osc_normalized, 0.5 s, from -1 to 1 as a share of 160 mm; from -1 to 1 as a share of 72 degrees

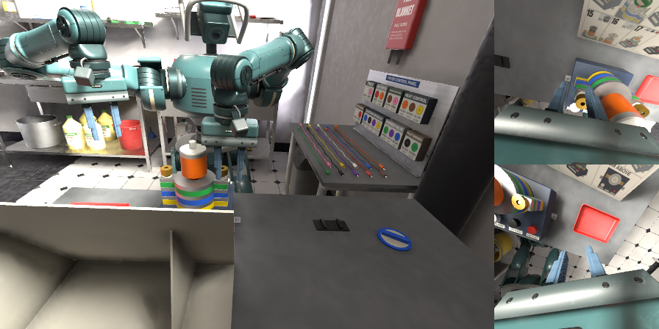R 380 -310 1059, -1 0 -100, 29 -96 0, 34. L 522 -56 997, 0 -1 -100, -29 -96 1, 34. Base. Camera 968 -171 1253, -84 29 -45, 31 95 5

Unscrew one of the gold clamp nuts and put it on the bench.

[0.000, 0.000, 0.000, 0.000, 0.000, 0.000, 0.38, -0.153, 0.116, 0.004, 0.000, 0.000, 0.000, 0.39, -0.001, 0.003, 0.001]
